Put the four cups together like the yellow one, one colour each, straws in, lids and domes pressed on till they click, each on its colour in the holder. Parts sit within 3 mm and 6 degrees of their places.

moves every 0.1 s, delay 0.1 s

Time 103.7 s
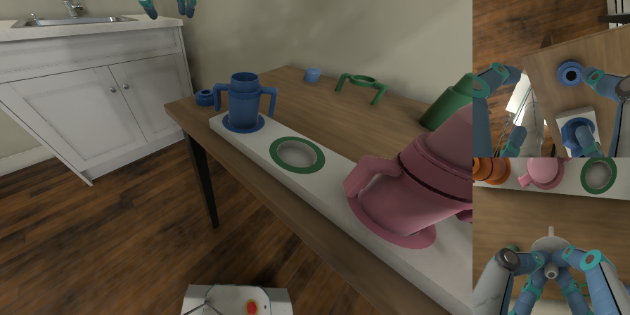C545 R559482291500600500498500600008t500490622i510500622m500511622r490500622e615415247 L466504356500600500534500594077t500545623i545500623m500454623r454500623e418454298

R500499499
R501500502
hold
hold
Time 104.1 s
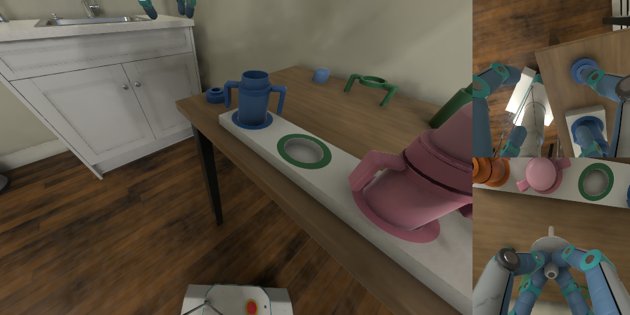C545 R559482291500600500498500600008t500490622i510500622m500511622r490500622e615415247 L465504356500600500534500594077t500545623i545500623m500454623r454500623e419454300

hold
hold
hold
hold
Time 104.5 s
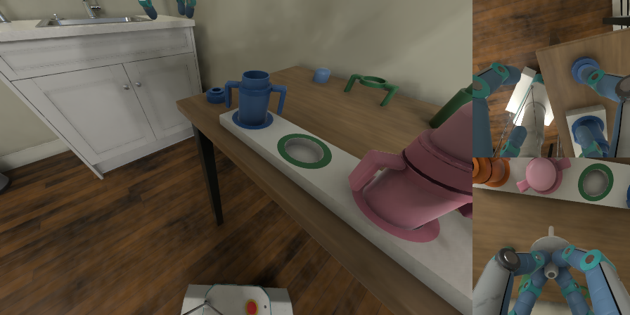C545 R559481291500600500498500600008t500490622i510500622m500511622r490500622e615415247 L466504356500600500535500594077t500545623i545500623m500454623r454500623e419454300

hold
R515499489500497500500 B500500500
R530499480500494500500
R536498475500493500500
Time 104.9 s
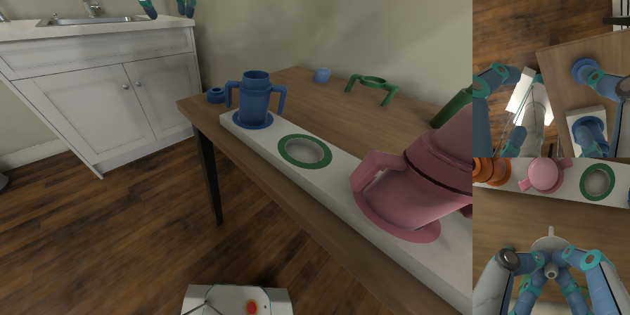C545 R563481288500600500495500600008t500490622i510500622m500511622r490500622e621417242 L466504356500600500535500594077t500545623i545500623m500454623r454500623e419454300

R535498475500493500500
R534499476500493500500
R534499477500493500500m500485491
R535499476500493500500
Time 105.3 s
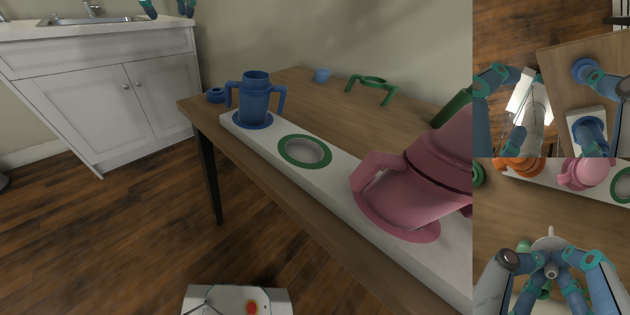C545 R579481277499600500484500599008t500490622i510500622m500511622r490500622e635427228 L466504356500600500535500594077t500545623i545500623m500454623r454500623e419454300

R532498477500493500500
R519498486
R506499496499499499500
hold
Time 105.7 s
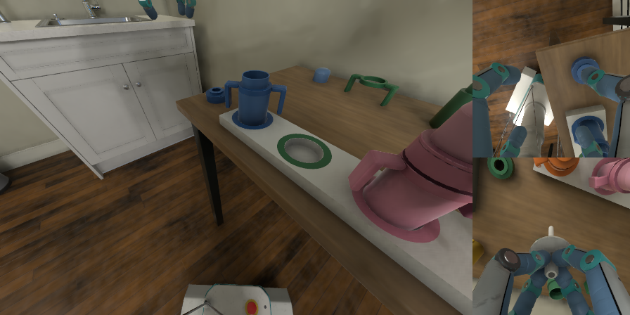C545 R590481270499600500477500597008t500490622i510500622m500511622r490500622e641436220 L466504356500600500535500594077t500545623i545500623m500454623r454500623e419454300

R499499500
hold
hold
hold
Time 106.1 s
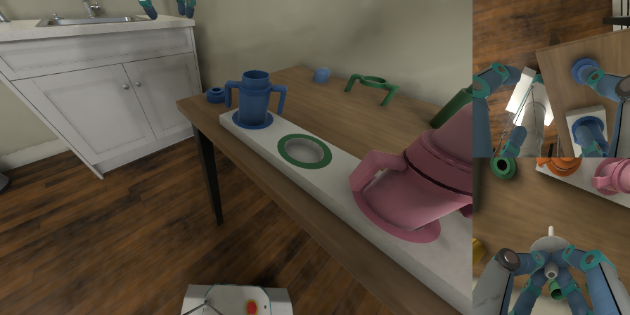C545 R590482270500600500477500597008t500490622i510500622m500511622r490500622e641436220 L466504356500600500535500594077t500545623i545500623m500454623r454500623e419454300

R500499499
R501499499500499500500
R502499499
R502499499501498499500
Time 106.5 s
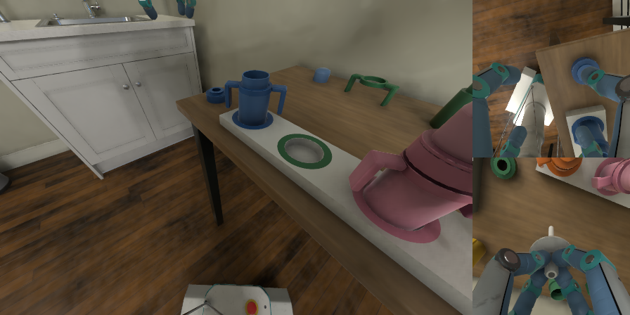C545 R590482270500600500476500597008t500490622i510500622m500511622r490500622e641436220 L466504356500600500535500594077t500545623i545500623m500454623r454500623e419454300

hold
R502499499500498500500
R502499499500498500500
R502499499500498499500
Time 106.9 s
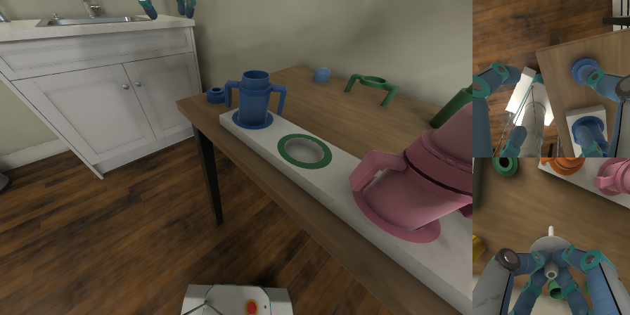C545 R591482270500600500473500596008t500490622i510500622m500511622r490500622e641437220 L466504356500600500535500594077t500545623i545500623m500454623r454500623e419454300

R502499498501497499500
R502499499501497500500
R502499499500497500500
R502499499500497500500
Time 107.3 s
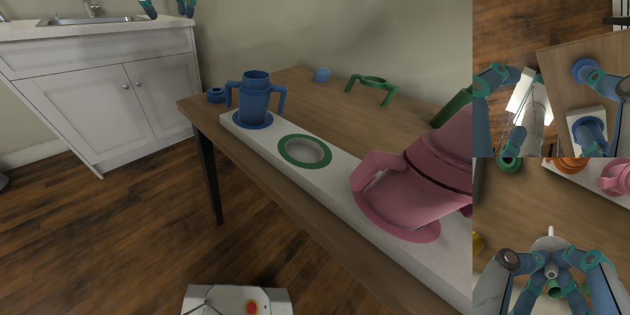C545 R592482270501600501469499595008t500490622i510500622m500511622r490500622e641437219 L466504356500600500535500594077t500545623i545500623m500454623r454500623e419454300

R501499499500496500500
R501499499500496500500
R500499500500496500500
R500499500500496501500
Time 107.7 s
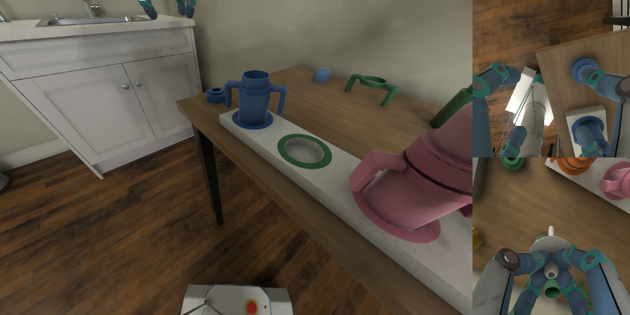C545 R592482270501600501464500593008t500490622i510500622m500511622r490500622e642438219 L466504356500600500535500594077t500545623i545500623m500454623r454500623e419454300

R500499500500496501500e504502502
R499499499500496500500e504502503
R499498499500495500500e503502504
R498497500500495500500e502501504
